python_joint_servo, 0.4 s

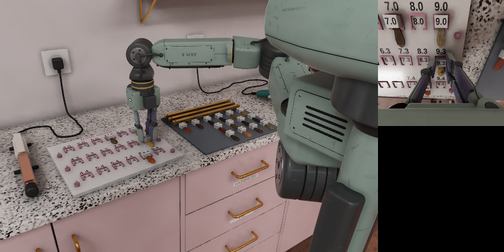R joints 45 106 -90 98 -74 88 53, 739 48 37, 0 0 -100, 0 -100 0, 21. Torso joints 566. Base. Camera 0 416 476, 73 -52 -45, -58 -82 1
arm.servo_j([0.781, 1.848, -1.565, 1.707, -1.291, 1.540, 0.922])
arm.gripper.move(0.021)
torso.move(0.566)
base.move(0.000, 0.000, 0.000)

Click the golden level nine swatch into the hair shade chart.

arm.servo_j([0.784, 1.852, -1.561, 1.711, -1.287, 1.540, 0.923])
arm.gripper.move(0.019)
torso.move(0.565)
